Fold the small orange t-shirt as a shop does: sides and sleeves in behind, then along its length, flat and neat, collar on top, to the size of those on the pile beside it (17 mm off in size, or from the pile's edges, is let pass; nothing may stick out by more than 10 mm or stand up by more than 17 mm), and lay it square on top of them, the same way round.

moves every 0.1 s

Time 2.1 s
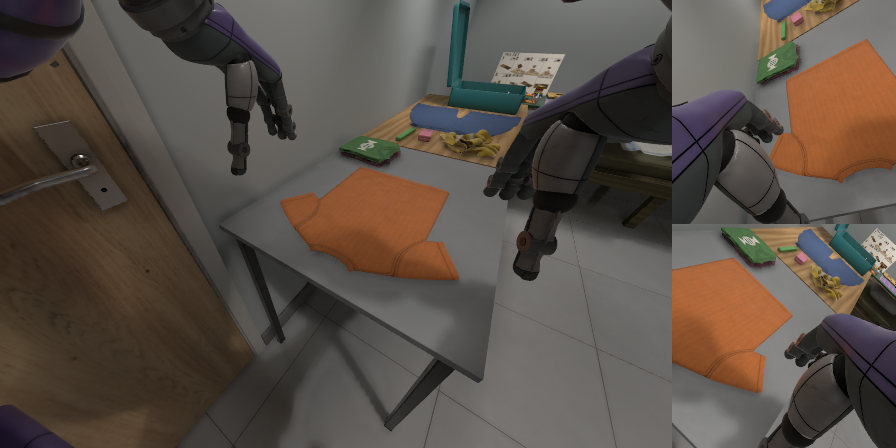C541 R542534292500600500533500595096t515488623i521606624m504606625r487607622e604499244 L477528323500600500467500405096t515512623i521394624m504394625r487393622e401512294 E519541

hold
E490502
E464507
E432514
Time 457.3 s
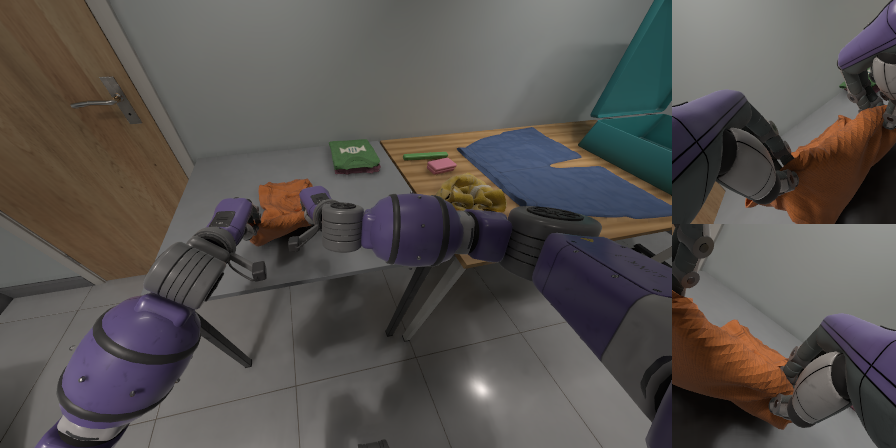C547 R484602351484591539469458585000t515540624i521556625m504555625r487550622e574563300 L455593335498585553503553415001t516458623i521443625m504442625r488447622e418596233 E489547

R503512485506500501500e506511492 L504519481505500501500
R503513485506500501500e505512491 L504520481505500501500
R503514486506500501500e505514490 L503520482504500501500
R503513488506500501500e504512491 L503519484504500501500
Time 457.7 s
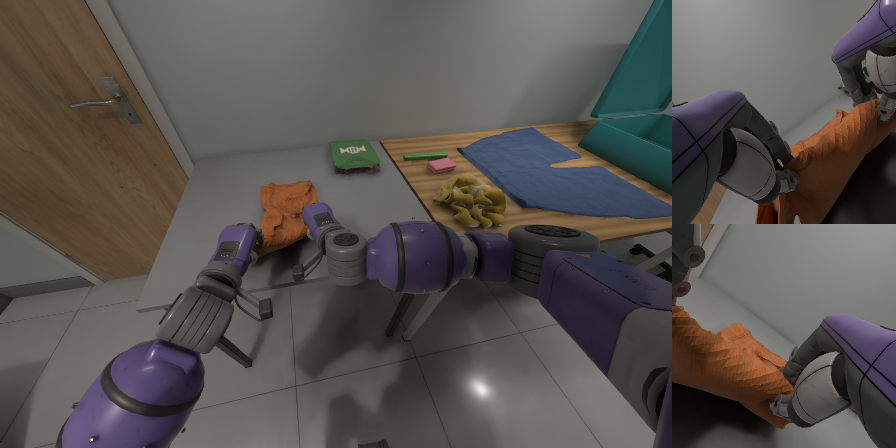C547 R485607345482586547469450581000t515540624i521556625m504555625r487550622e576568296 L456601327497581559502559419001t516458623i521443625m504442625r488447622e420599219 E489547

R502512490506500501500 L503518487504500501500
R502512491506500502500 L503518488504500501500
R501512491505500501500 L502518489503500500500
R502512492505500501500 L502519490503500500500
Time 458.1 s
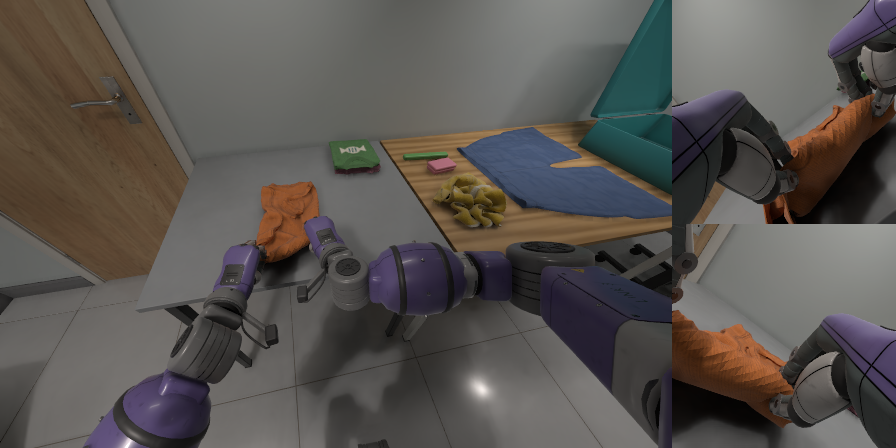C547 R485612341480582554470443576000t515540624i521556625m504555625r487550622e577573292 L457609322496578563501563422001t516458623i521443625m504442625r488447622e424601208 E489547

R501511493505500501500 L502518491503500500500
R502511494505500501500 L502517492502500501500
R501510495504500501500 L501515493502500501500
R501507496503500501500 L501511495
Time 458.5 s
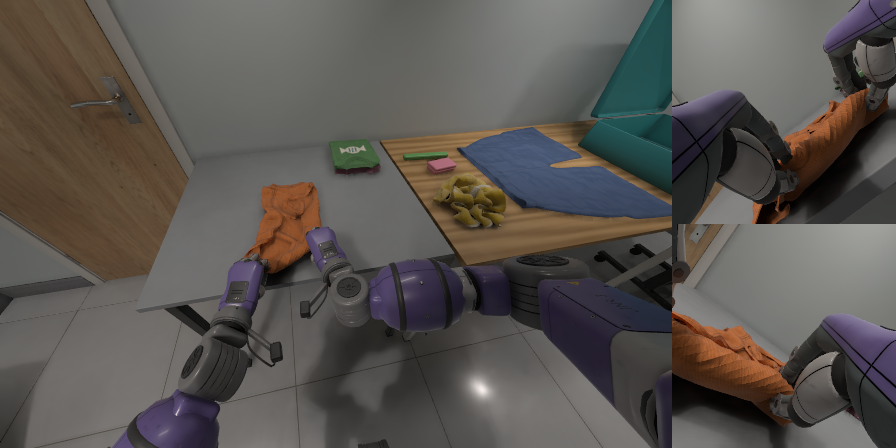C547 R486616339479578559471437572000t515540624i521556625m504555625r487550622e577577289 L458616319496575565501566424001t516458623i521443625m504442625r488447622e429602201 E489547

R500505497 L501507496501500500500
R500502499501500500500 L500503498
hold
hold
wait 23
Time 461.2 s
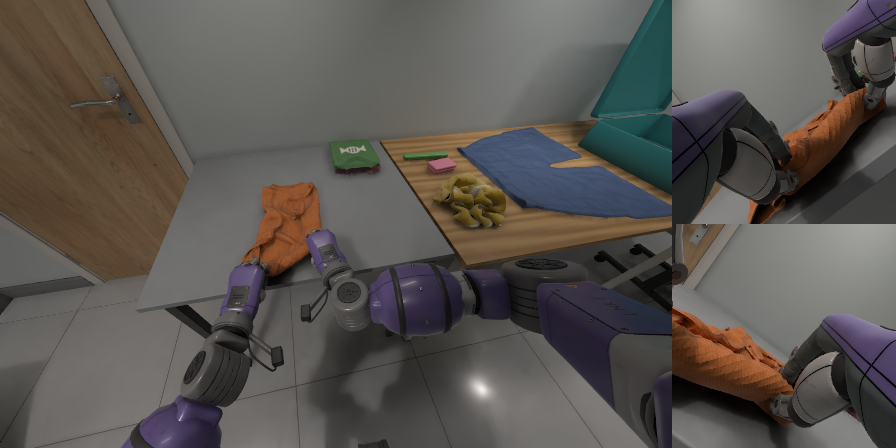C547 R486617339479577560471436571000t515540624i521556625m504555625r487550622e577578288 L458617318496575566501566425001t516458623i521443625m504442625r488447622e431602199 E489547

R501500499496500499500t500506498i500495498
R501500498492500498500t500501499i500498499m500500499r500504500e502493506
R501499498489500498500t500494500i500504500m500506500r500511500
R501498499487500497500t500495500i500502500m500503500r500507500
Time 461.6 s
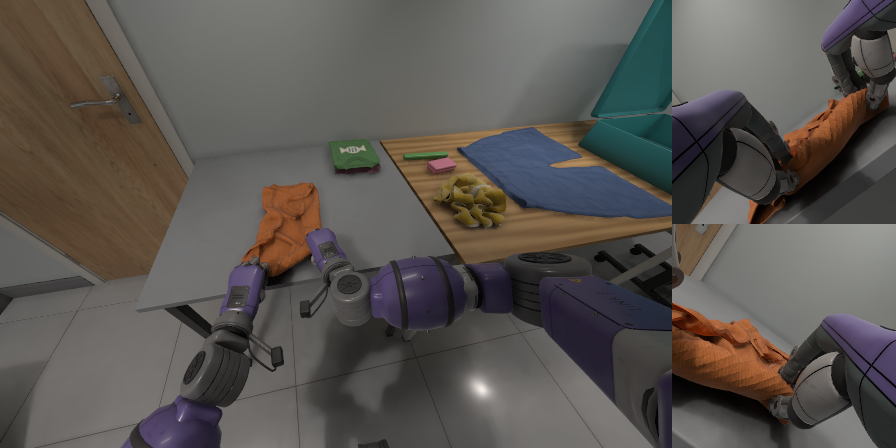C547 R486617337481583552470444578003t515539624i521557625m504556625r487555622e578575290 L458617318496575566501566425001t516458623i521443625m504442625r488447622e431602199 E489547

R501497500485500497500t499490501i500508500m500508501r500510500
R500496501484500497500t500495500i500503500m500503500r500504500
R500494502484500497500t500492500i500507500m500507500r500508500e498483513
R500493502484500496500t500498500i500502500m500502500r500502500e497481514
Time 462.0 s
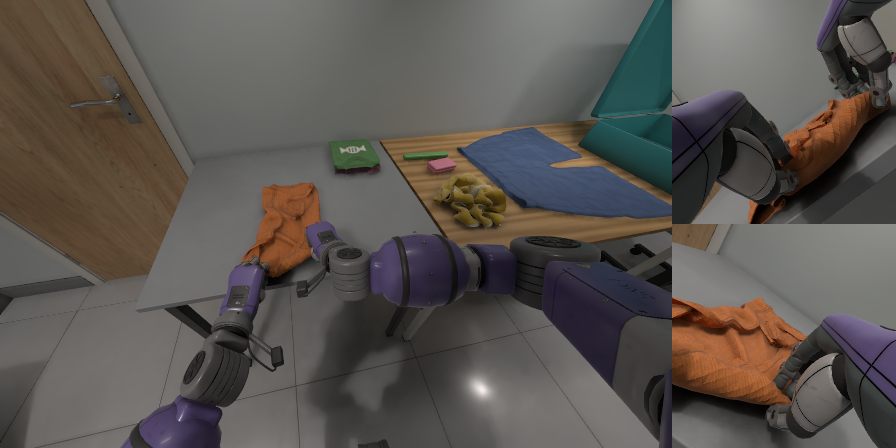C547 R487616337484592535468462587016t515531624i521562625m504562625r487563622e578570294 L458617318496575566501566425001t516458623i521443625m504442625r488447622e431602199 E489547

R500492503484500496500t500494500i500507500m500507500r500507500e496482513
R499490503484500497500t500498500i500503500m500503500r500502500e495482512
R499489504485500497500t500493500i500507500m500507500r500507500
R499488506486500497500t500497500i500502500m500502500r500502500
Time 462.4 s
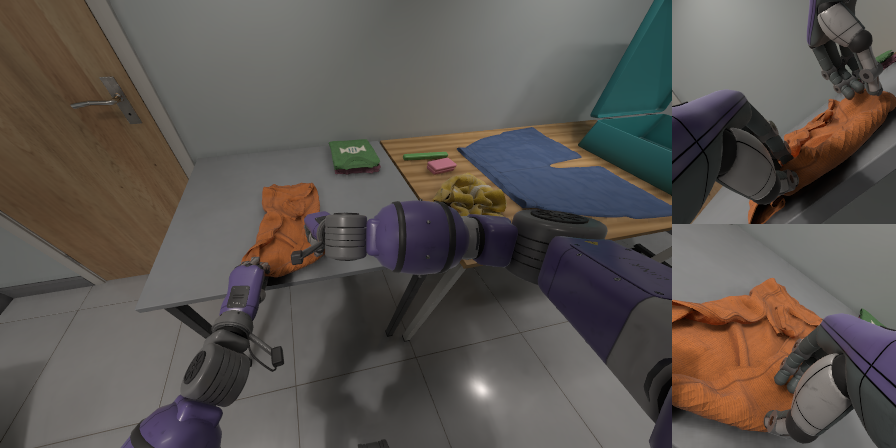C547 R487612338490599510467487594029t515525624i521569625m504569625r487569622e575562299 L458617318496575566501566425001t516458623i521443625m504442625r488447622e431602199 E489547

R499488508486500497500t500493500i500507500m500507500r500507500
R499487511486500497500t500497500i500502500m500502500r500502500
R497488515487500498500t500493500i500507500m500507500r500507499
R496490520488500498500t500498500i500502500m500502500r500502499
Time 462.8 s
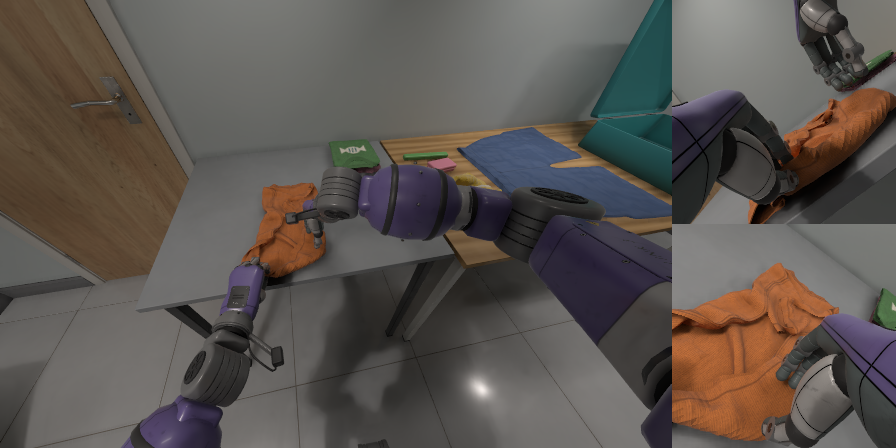C547 R486607342493599490467508594040t515519624i521575625m504575625r487575622e571556304 L458617318496575566501566425001t516458623i521443625m504442625r488447622e431602199 E489547

R495492524489500498500t500493500i500507500m500507500r500507500
R495494527491500498500t500498500i500502500m500502500r500502500
R495498527493500498500t500493500i500507500m500507500r500507500
R495499527493500499500
